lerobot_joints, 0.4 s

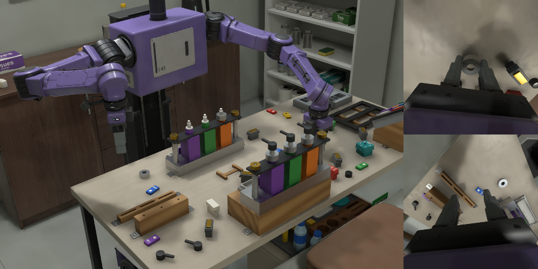R joints 147 93 44 117 -43 -126 13, 400 -420 201, 0 0 -100, -84 54 0, 50. L joints 77 29 92 58 -68 -97 -35, 634 222 28, 0 0 -100, 100 -6 0, 35. Torso joints 737. Base. Camera 1576 -1066 926, -68 56 -47, 65 76 -5
{"right_j1.pos": 146.5, "right_j2.pos": 92.6, "right_j3.pos": 44.3, "right_j4.pos": 117.2, "right_j5.pos": -42.6, "right_j6.pos": -125.5, "right_j7.pos": 12.7, "right_grip.pos": 53, "left_j1.pos": 77.2, "left_j2.pos": 28.6, "left_j3.pos": 92.3, "left_j4.pos": 57.7, "left_j5.pos": -68.0, "left_j6.pos": -96.8, "left_j7.pos": -34.8, "left_grip.pos": 37, "t1.pos": 736.7, "forward.pos": 0.0, "left.pos": 0.0, "turn_left.pos": 0.0}

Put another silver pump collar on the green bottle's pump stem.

{"right_j1.pos": 146.6, "right_j2.pos": 92.6, "right_j3.pos": 44.3, "right_j4.pos": 117.1, "right_j5.pos": -42.5, "right_j6.pos": -125.7, "right_j7.pos": 12.7, "right_grip.pos": 53, "left_j1.pos": 84.7, "left_j2.pos": 32.3, "left_j3.pos": 89.4, "left_j4.pos": 70.2, "left_j5.pos": -61.2, "left_j6.pos": -102.7, "left_j7.pos": -10.9, "left_grip.pos": 27, "t1.pos": 736.3, "forward.pos": 0.0, "left.pos": 0.0, "turn_left.pos": 0.0}
